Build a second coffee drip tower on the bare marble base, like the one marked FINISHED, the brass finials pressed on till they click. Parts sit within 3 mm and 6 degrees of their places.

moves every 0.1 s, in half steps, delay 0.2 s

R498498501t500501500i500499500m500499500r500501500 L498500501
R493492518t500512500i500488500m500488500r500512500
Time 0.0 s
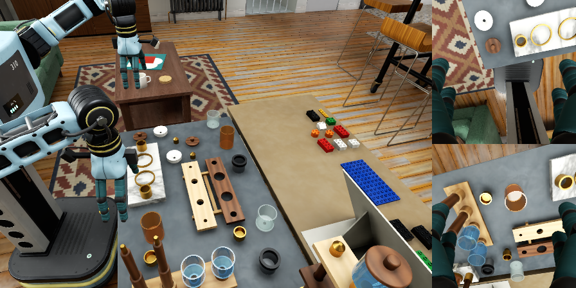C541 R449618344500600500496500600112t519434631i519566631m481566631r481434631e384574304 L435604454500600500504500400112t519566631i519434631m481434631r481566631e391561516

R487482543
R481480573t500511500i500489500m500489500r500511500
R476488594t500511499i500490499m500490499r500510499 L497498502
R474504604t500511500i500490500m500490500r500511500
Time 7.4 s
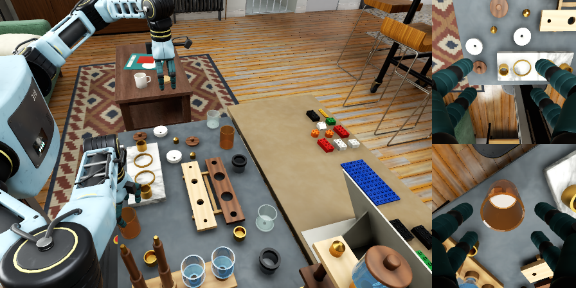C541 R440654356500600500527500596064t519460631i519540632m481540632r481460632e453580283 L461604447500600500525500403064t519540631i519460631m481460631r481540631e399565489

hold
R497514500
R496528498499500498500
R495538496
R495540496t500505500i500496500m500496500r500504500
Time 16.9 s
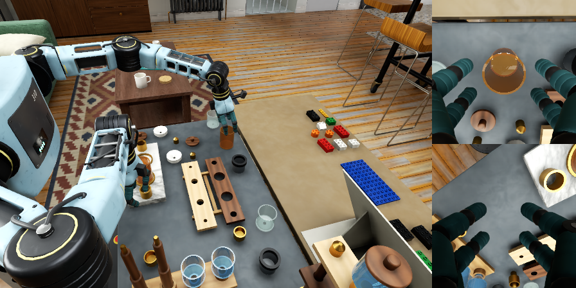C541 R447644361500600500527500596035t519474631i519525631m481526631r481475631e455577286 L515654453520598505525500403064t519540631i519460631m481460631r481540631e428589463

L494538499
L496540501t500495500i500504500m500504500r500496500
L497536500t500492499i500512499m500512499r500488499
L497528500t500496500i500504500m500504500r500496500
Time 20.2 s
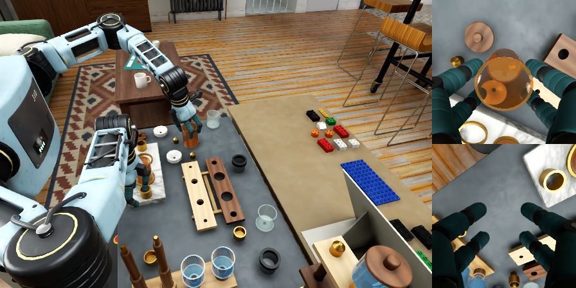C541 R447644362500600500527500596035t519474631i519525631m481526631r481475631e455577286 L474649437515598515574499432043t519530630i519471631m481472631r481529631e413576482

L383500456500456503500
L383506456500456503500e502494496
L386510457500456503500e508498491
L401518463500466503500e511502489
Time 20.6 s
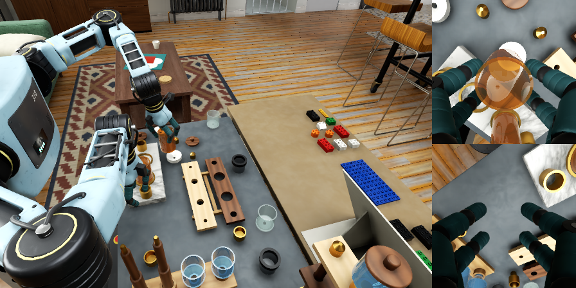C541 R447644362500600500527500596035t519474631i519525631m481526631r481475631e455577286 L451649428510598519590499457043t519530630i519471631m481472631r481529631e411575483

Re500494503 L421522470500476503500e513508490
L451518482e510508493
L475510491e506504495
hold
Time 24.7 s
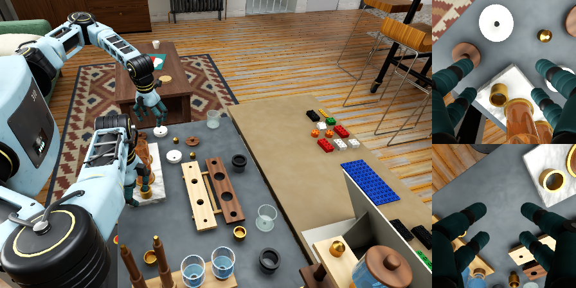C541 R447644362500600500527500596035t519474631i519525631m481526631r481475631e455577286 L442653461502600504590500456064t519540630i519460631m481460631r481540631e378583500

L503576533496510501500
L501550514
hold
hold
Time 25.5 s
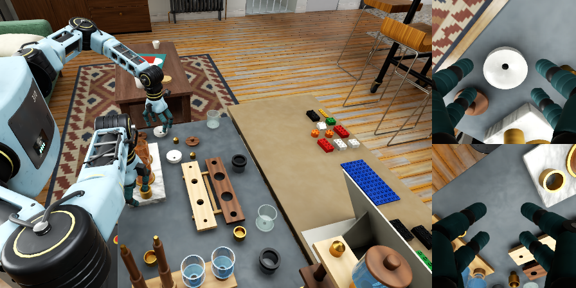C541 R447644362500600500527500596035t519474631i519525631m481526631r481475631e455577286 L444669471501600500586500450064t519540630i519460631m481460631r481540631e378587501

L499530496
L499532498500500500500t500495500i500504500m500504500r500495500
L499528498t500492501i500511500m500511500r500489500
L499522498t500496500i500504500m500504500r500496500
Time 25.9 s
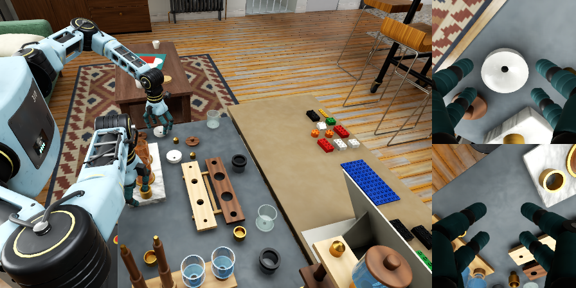C541 R447644362500600500527500596035t519474631i519525631m481526631r481475631e455577286 L444673470500600500586500449064t519540630i519460631m481460631r481540631e380588500

L499512498500500500500t500491500i500513499m500513499r500487499
Lt500501500i500498500m500498500r500502500
hold
Lt499500500i500500501m500500501r500500501
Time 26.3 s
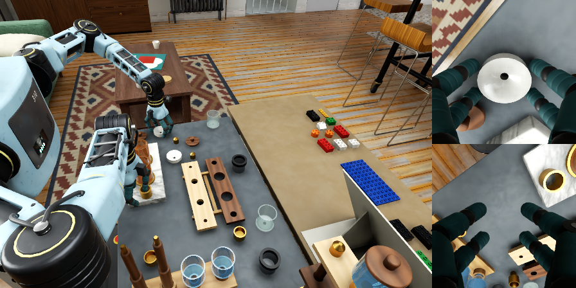C541 R447644362500600500527500596035t519474631i519525631m481526631r481475631e455577286 L444676470500600500586500450046t519532631i519469631m481470630r481531630e381589500

Lt500488498i500516497m500517497r500484497
Lt500477494i500534489m500534489r500466489
Lt500497500i500505499m500504499r500495499
Lt500488497i500520494m500518495r500481495
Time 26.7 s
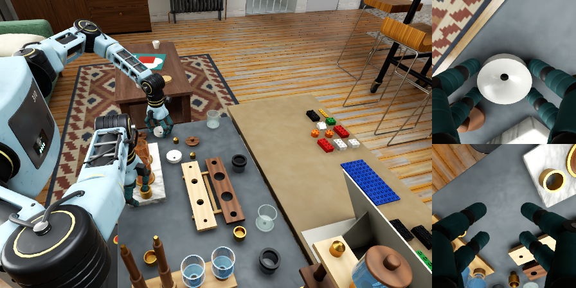C541 R447644362500600500527500596035t519474631i519525631m481526631r481475631e455577286 L444676470500600500586500450043t519530630i519470631m481472631r481529631e381589500

Lt500479494i500533488m500530489r500469489
Lt500481495i500530490m500527491r500472491
Lt499485497i500525493m500523493r500477493
Lt499488497i500521494m500519494r500481494
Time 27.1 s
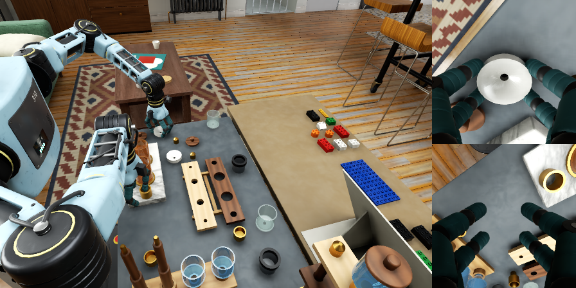C541 R447644362500600500527500596035t519474631i519525631m481526631r481475631e455577286 L444676470500600500586500450041t519529630i519471631m481473630r481528630e381589500

Lt499490498i500518495m500516496r500484496
Lt499491498i500516496m500514496r500486496
Lt499492499i500515497m500513497r500487497
L499494498i500514497m500512497r500488497
L498466497t500492499
L497434492
L494406479
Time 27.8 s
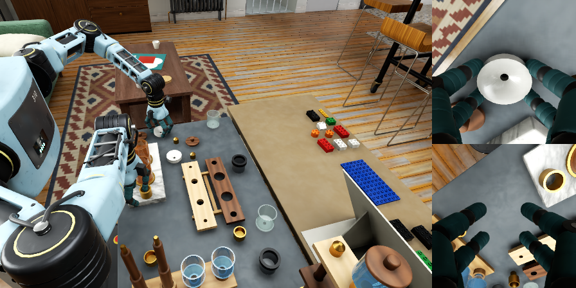C541 R447644362500600500527500596035t519474631i519525631m481526631r481475631e455577286 L444676470500600500586500450042t519530631i519471631m481472631r481528630e381589500

L492396463e488472501
L489398443e503470498
R499500498 L484408424e518468494
L482424408
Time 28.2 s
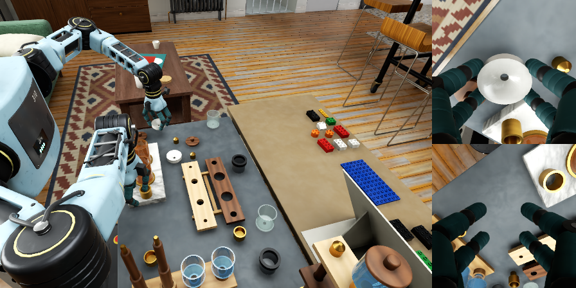C541 R447644362500600500527500596035t519474631i519525631m481526631r481475631e455576287 L443660466501600500586499450042t519529631i519471631m481472630r481528630e377585501

L479438397
L477452389m501511498
L477464384
L474478381
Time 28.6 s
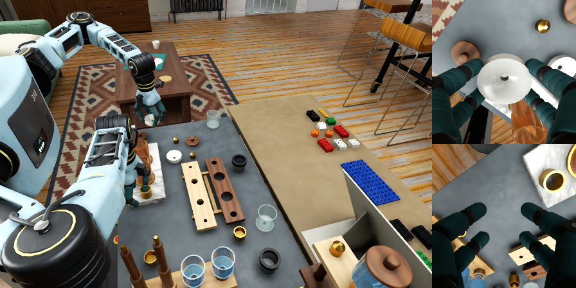C541 R447644362500600500527500596035t519474631i519525631m481526631r481475631e455576287 L440647448501600501586500450042t519529631i519471631m481472631r481528630e384580499

L475492383e584470458
L479508400i501513497m501511498r501488498e577482459
L483520422t499493499i501513497m501511498r501488498e563492464
L487520454i501513497m501511497
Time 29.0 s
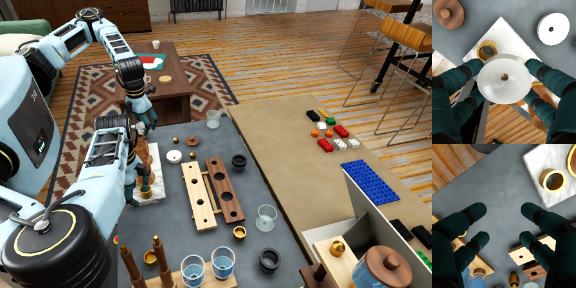C541 R447644362500600500527500596035t519474631i519525631m481526631r481475631e455576287 L437645429500600501586500450042t519529631i519471631m481472631r481528630e398575492

Li501513497m501511497r501488497
hold
Li501513497m501510497r501489497
hold
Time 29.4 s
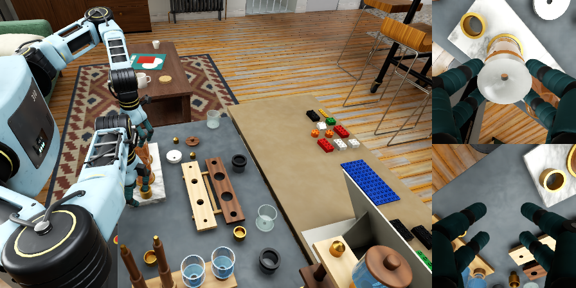C541 R447644362500600500527500596035t519474631i519525631m481526631r481475631e455576287 L435647423500600500586500450043t519530631i519471631m481472631r481529631e402575490

L499500498
L499502498t500492498i501514497m501511498r501488497
L499506498t500491498i501514497m501512498r501487497
L499510498i501515496m501512497r501487497
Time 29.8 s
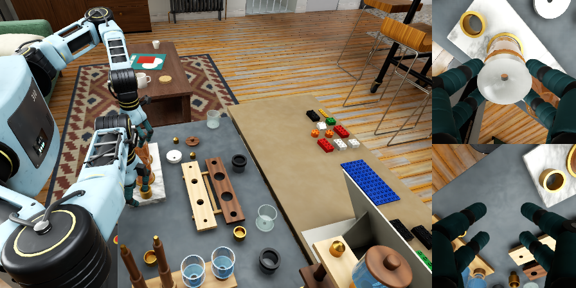C541 R447644362500600500527500596035t519474631i519525631m481526631r481475631e455576287 L435647423500600500586500450043t519530631i519471631m481472630r481529631e402575490

L499512498i501515496m501513497r501487497
L499512498i501514496m501512497r501487497
L499512498t499492498i501514497m501512497r501487497
L497512500
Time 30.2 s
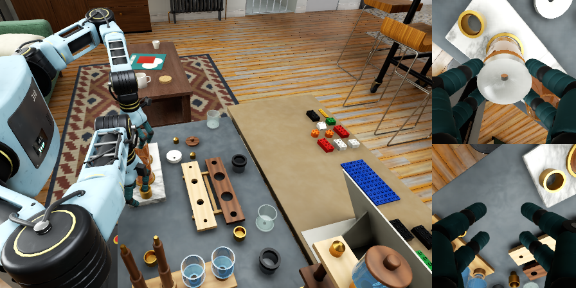C541 R447644362500600500527500596035t519474631i519525631m481526631r481475631e455576287 L436650423500600500586500450042t519529631i519471631m481472630r481528631e403576490

L497512500
Li501515496m501512497r501487497
Lt500491498i501516496m501513497r501486497
Li501516496m501514497r501485497
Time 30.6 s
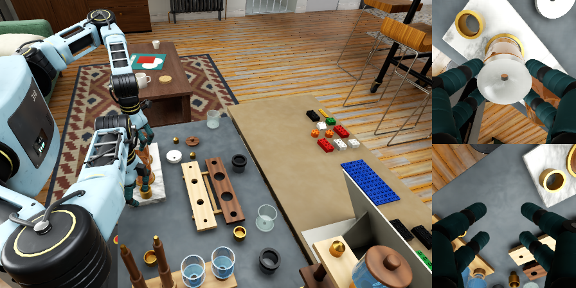C541 R447644362500600500527500596035t519474631i519525631m481526631r481475631e455576287 L435652423500600500586500450042t518529630i519471631m481472630r481528631e404577489

Lt500490498i501516496m501514496r501485496
Li501516496m501514496r501485496
Lt500493499i501511498m501510498r501490498
Lt500498500i500503500m500503500r500497500
Lt500501500i500499500m500499500r500501500
Lt500503500i500497500m500497500r500503500
L498502501t500505500i500495500m500494500r500506500
Lt500507500i500494500m500492500r500508500
Lt500505500
Lt500502500m500496500r500503500
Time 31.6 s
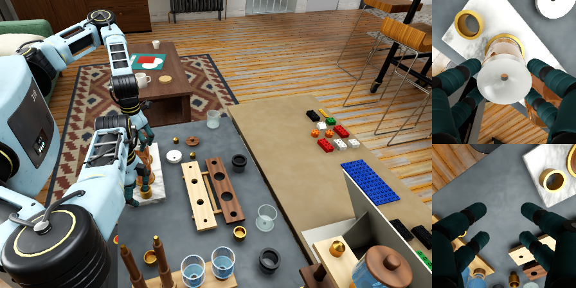C541 R447644362500600500527500596035t519474631i519525631m481526631r481475631e455576287 L435652423500600500586500450053t519535630i519466631m481467631r481534631e404577489

Li500499500m500499500
hold
hold
R508468491 L500466500500504500500
R522438483 L510436503500508500500
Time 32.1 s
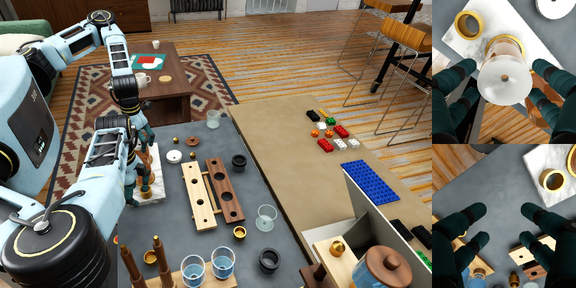C541 R447644362500600500527500596035t519474631i519525631m481526631r481475631e455576287 L435652423500600500586500450057t519537630i519463631m481463631r481537631e404577490

R543418467 L541432514500518500500
R559416455 L577452524500528500500t499503500i500496500m500496500r500503500
R574422445 L603480532500534500500e522494483
R580434441498500501500 L610506534500536500500
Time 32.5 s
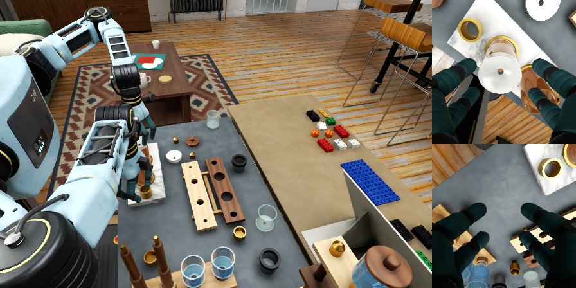C541 R453632357500600501527499596035t519474631i519526631m481526631r481475631e450574280 L442642425500600500581500442058t519537630i519463631m481463631r481537631e403574489

R574458445 L600540532500536500500
R559482455 L581570526500538497500
R536496472 L552598518500538497500
L529610511500536497500
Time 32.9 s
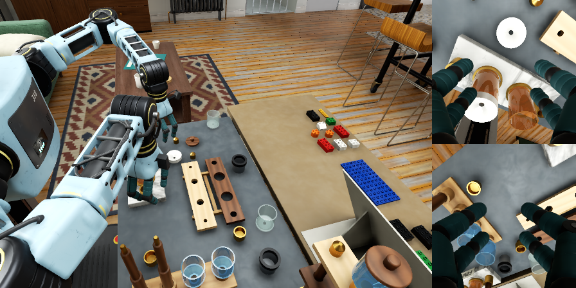C541 R466624348499600501527499596035t519474631i519526631m481526631r481475631e446574274 L459647430498600499567501425064t518540630i519460631m481460631r481540631e409577486

R504500495 L509606505500530497500
R499500498 L500588503500522497500
L497556500
L497526500500506497500
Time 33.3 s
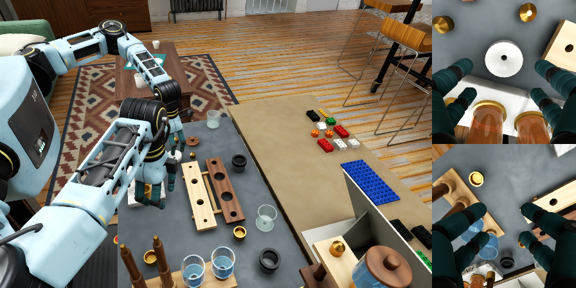C541 R469624346500600500527500596035t519474631i519526631m481526631r481475631e445575273 L463666432499600500550501414064t518540630i519460631m481460631r481540631e413585483

hold
hold
hold
L498512501
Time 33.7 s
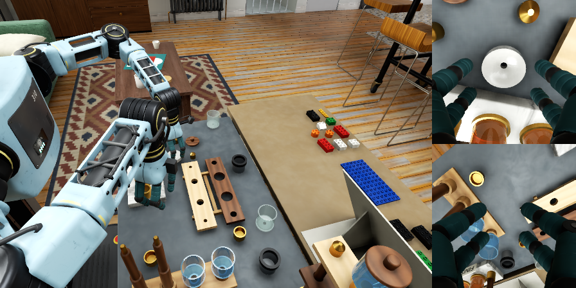C541 R469624346500600500527500596035t519474631i519526631m481526631r481475631e445575273 L463668432500600500549500413064t518540630i519460631m481460631r481540631e413587483

L498524501499500498500
L497532500e505512496
L497534500t500496500i500505500m500505500r500496500e510510493
L498530501t500493500i500510499m500510499r500490499
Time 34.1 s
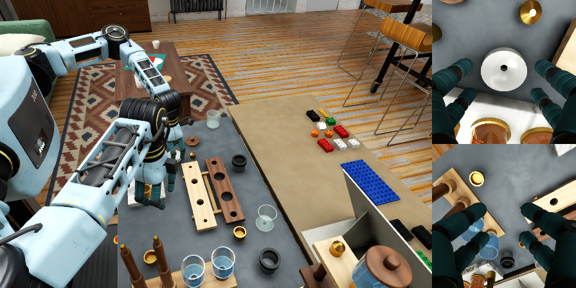C541 R469624346500600500527500596035t519474631i519526631m481526631r481475631e445575273 L463673432500600499549500413064t518540630i519460631m481460631r481540631e413588483

L500522500t500497500i500504500m500504500r500497500
L497514500t500491500i500512499m500512499r500488499
L497506500t500501501i500498501m500498501r500502501
hold
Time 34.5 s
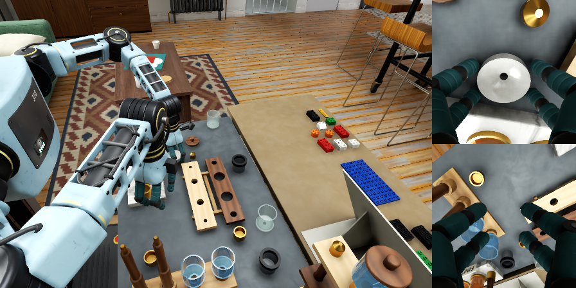C541 R469624346500600500527500596035t519474631i519526631m481526631r481475631e445575273 L463676432500600500549500413051t518534631i519467631m481467630r481533631e414589482

Lt500499500i500500501m500500501r500500501
Lt500488498i500517497m500517497r500483497
Lt500476494i500535489m500535489r500466489
Lt500497500i500506499m500505499r500495499
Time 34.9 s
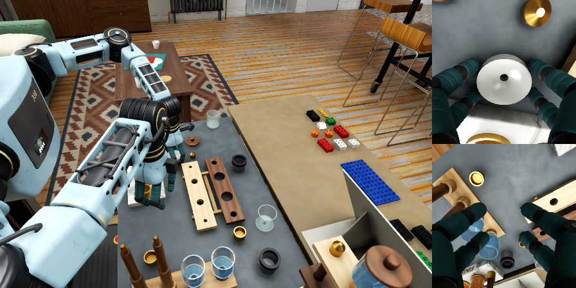C541 R469624346500600500527500596035t519474631i519526631m481526631r481475631e445575273 L463677432500600499549499413043t518529631i519471631m481472631r481529631e414590482

Lt500488497i500520494m500518495r500481495
Lt500481495i500529489m500528490r500471490
Lt500484496i500525492m500523493r500476493
Lt500488497i500520494m500519494r500481494
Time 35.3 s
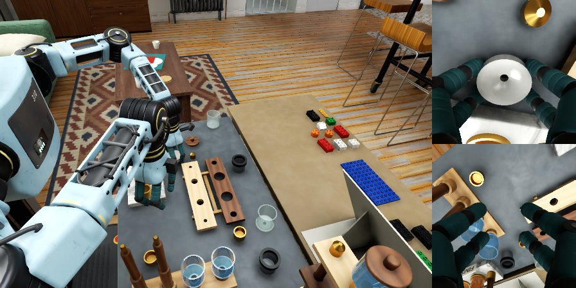C541 R469624346500600500527500596035t519474631i519526631m481526631r481475631e445575273 L463677432500600499549499413040t519528630i519472631m481472631r481528631e414590482

Lt500491498i500515496m500514496r500486496
Lt500493499i500512497m500511497r500489497
L497492500t499495499i500510498m500509498r500491498
L497464500500502500500i500510498m500508498
L498430497500504500500r500491498
L493402490500506500500t500493499i500511498m500510498r500489498
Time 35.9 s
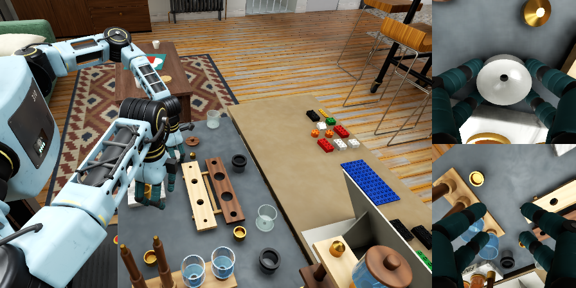C541 R469624346500600500527500596035t519474631i519526631m481526631r481475631e445575273 L463673432500600499548499413042t518529631i519471631m481472631r481529631e414589482

L488386484500510500500i500512497m500511497r500488497
L479382473500512500500i500513497m500512497
L471386462500512500500
L460396448501512502500m500511498e501450489
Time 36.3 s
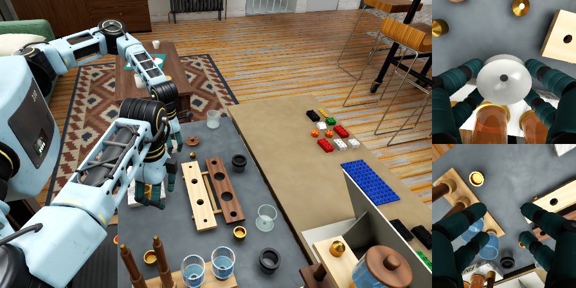C541 R469624346500600500527500596035t519474631i519526631m481526631r481475631e445575273 L461654428501600499543499410042t519529631i519471631m481472630r481528631e411581484

L452408434501512502500i500512498
L441430420500512503500
L433454410500512503500
L431488407500512503500m501510498r501489498
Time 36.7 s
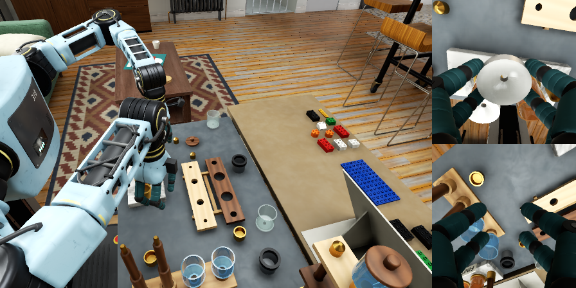C541 R469624346500600500527500596035t519474631i519526631m481526631r481475631e445575273 L453639417501600500537499407042t519529631i519471631m481472631r481528631e412573482

L434520412500512503500i501511497r501490498
L449546433498508501500t500494499
L467556457498506501500i501511498m501509498r501490498
L483542481m501509498r501490498
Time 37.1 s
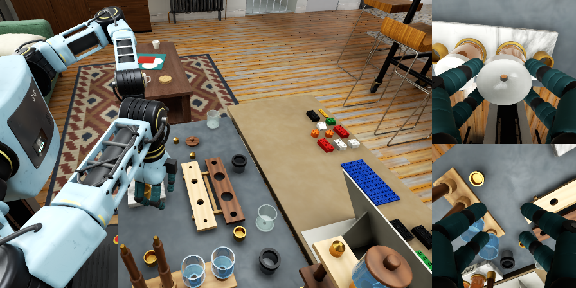C541 R469624346500600500527500596035t519474631i519526631m481526631r481475631e445575273 L443642404500600500531500405042t519529631i519471631m481472631r481528631e418572475

L492522493
hold
hold
hold
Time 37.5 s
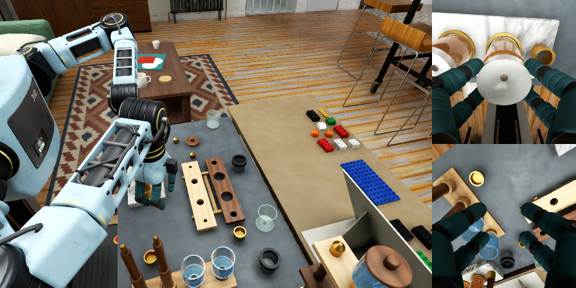C541 R469624346500600500527500596035t519474631i519526631m481526631r481475631e445575273 L442647401500600500530500405042t519529631i519471631m481472631r481528631e421575473

hold
L497502500e500494497
L496506501
L496510501
L498512501
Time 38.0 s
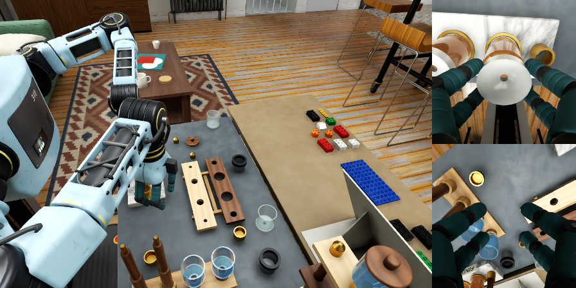C541 R469624346500600500527500596035t519474631i519526631m481526631r481475631e445575273 L441648401500600499530499405042t519529631i519471631m481472631r481528631e421574473

L498514501
L498514501
L497514500t499494499i501511498m501509498r501490498
L497512500i501511498m501509498r501490498
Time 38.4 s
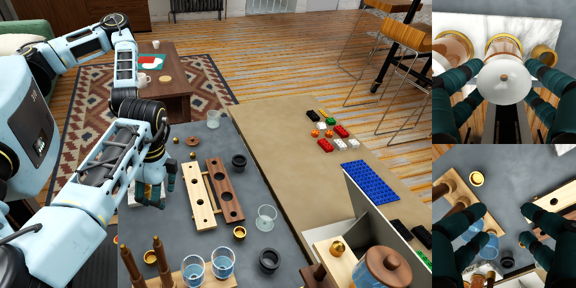C541 R469624346500600500527500596035t519474631i519526631m481526631r481475631e445575273 L441651401500600499530499405042t519529631i519471631m481472631r481528631e421575472

Li501511498m501509498r501490498
Li501511498m501509498r501490498
Li501511498m501510498r501490498
Li501511497m501510498r501490498
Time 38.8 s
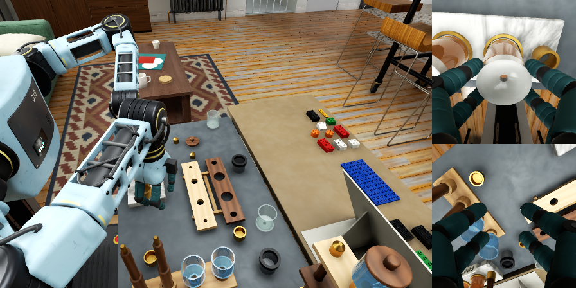C541 R469624346500600500527500596035t519474631i519526631m481526631r481475631e445575273 L441652401500600499530499405043t519530631i519470631m481471631r481529631e421576472

L498500501i501511497m501510498r501490498
Lt500496499i501508498m501507499r501493499
Lt500499500i500502500m500502500r500498500
Lt500501500i500499500m500499500r500501500
Lt500503500i500496500m500497500r500503500
Lt500505500i500494500m500494500r500506500
Lt500507500i500493500m500492500r500508500
Lt500505500i500495500m500494500r500506500
Lt500502500i500498500m500497500r500503500
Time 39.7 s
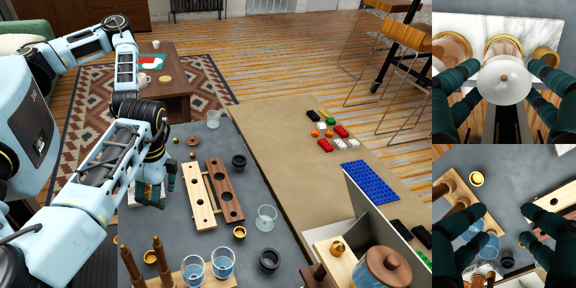C541 R469624346500600500527500596035t519474631i519526631m481526631r481475631e445575273 L441652401500600499530499405053t519535631i519465631m481466631r481534631e421576472

hold
hold
R500468490 L500464503
R505440476 L503432510
R512420453e473482478 L517422542
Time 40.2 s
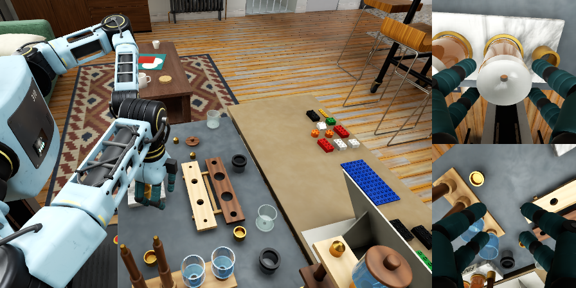C541 R469621345500600500527500596035t519474631i519526631m481526631r481475631e445574273 L442649401500600499530499405057t519537631i519463631m481463631r481537631e421575472

R516420432 L531438577t500502500i500498500m500497500r500502500
R521430413 L545460607
R524444403 L549478619i500498500m500498500
R527458394 L552488624503500500500
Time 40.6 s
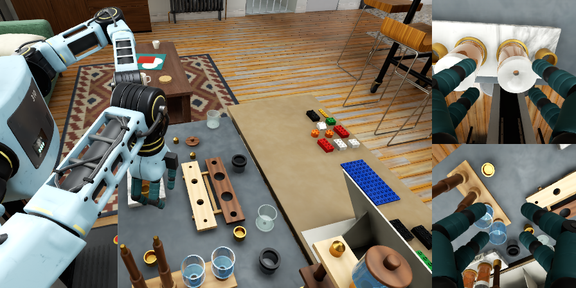C541 R472610335500600501527499596035t519474631i519526631m481526631r481475631e439573268 L446639412500600499530499405060t519538631i519462631m481462631r481538631e413572480

R527474391 L552494624
R522496405 L552500624e454510535
R517512427 L550508621
R510514457 L540526598
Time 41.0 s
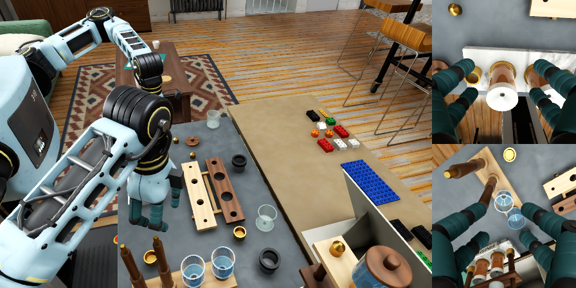C541 R477605315500600501527499596035t519474631i519526631m481526631r481475631e432577261 L457638436499600499530499405061t519538631i519461631m481461631r481539631e403575489

L525540569
L514534537503500498500
R497500500 L505520516
R497500500
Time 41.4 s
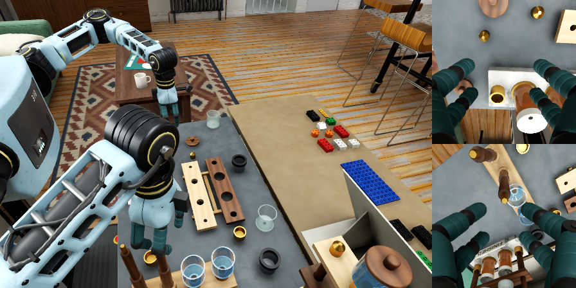C541 R478606312500600500527500596035t519474631i519526631m481526631r481475631e429579260 L461643447500600500530500405061t519538631i519461631m481461631r481539631e400578492

hold
hold
R498522501
R498544501499500498500
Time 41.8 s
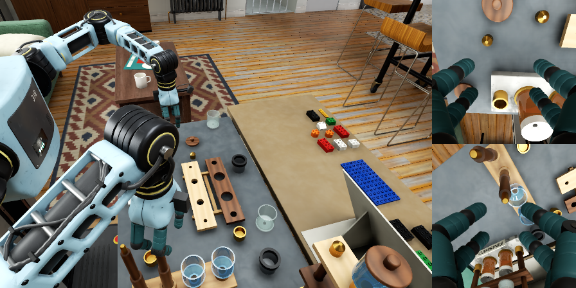C541 R478607311500600500527500596035t519474631i519526631m481526631r481475631e429579260 L461644447500600500530500405061t519538631i519461631m481461631r481539631e400578492

R498562501
R498566501t500505500i500495500m500495500r500504500
R497558500t500508498i500490498m500489498r500510498
R497546500t500504500i500496500m500496500r500504500
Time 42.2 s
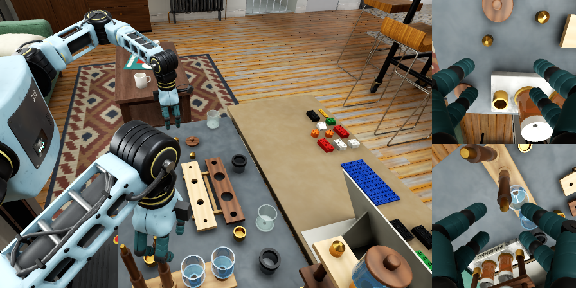C541 R478617312500600499527501596031t519477631i519524631m481524631r481476631e428582258 L461644447500600500530500405061t519538631i519461631m481461631r481539631e400578492

R497526500t500509497i500488496m500487496r500513496
Rt500499501i500502501m500502501r500498501
Rr500497501
Rt500497501i500504502m500499502r500500502
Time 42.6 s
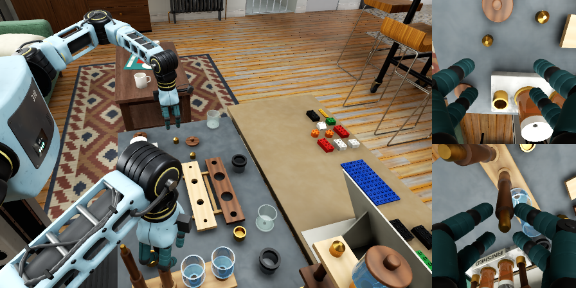C541 R478622312500600500527500596017t519483630i519516629m481515629r481485629e427583258 L461644447500600500530500405061t519538631i519461631m481461631r481539631e400578492

R498500501i500502501m500497501
Rm500495500
Rm500496500r500505500
Rt500511496i500483494m500484493r500516493
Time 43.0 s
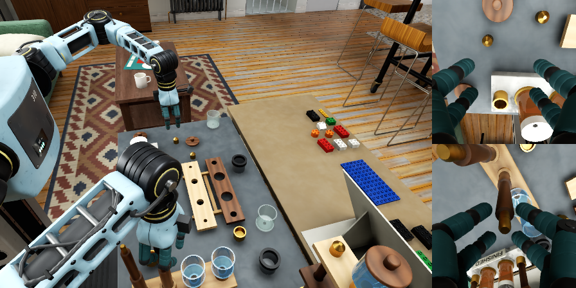C541 R478622312500600500527500596024t519480631i519520631m481515631r481484631e427583258 L461644447500600500530500405061t519538631i519461631m481461631r481539631e400578492

Rt500504500i500495500m500498500r500503500
Rt500503501i500497501r500499501
Rt500506498i500489496m500492497r500508497
Rt500517491i500473485m500474485r500525485
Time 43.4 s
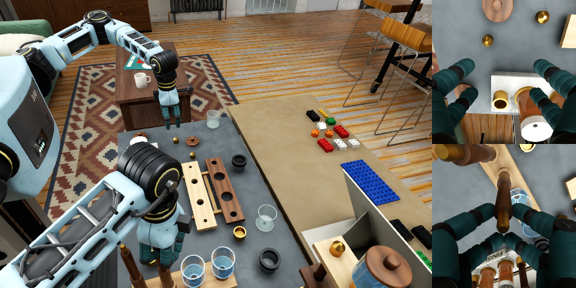C541 R478622312500600500527500596016t519484631i519516631m481509630r481490630e427583258 L461644447500600500530500405061t519538631i519461631m481461631r481539631e400578492

Rt500522488i500466478m500468478r500531478
Rt500518491i500471483m500475483r500524484
Rt500518492m500476484r500524485
Ri500472485m500476485
Rt500517492m500477485r500523486
Ri500473485
Rt500516493m500478486r500522487
R497492500i500474486
R497462500
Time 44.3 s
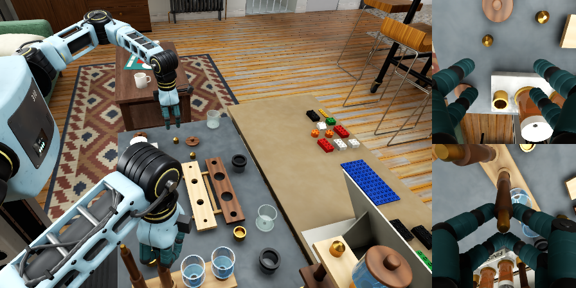C541 R478622312500600500527500596011t519486629i519513630m481505628r481495628e427583258 L461644447500600500530500405061t519538631i519461631m481461631r481539631e400578492

R495428504m500479487r500521487
R491404522e525462519
R483398543i500475487r500521488
R471414573t500515494
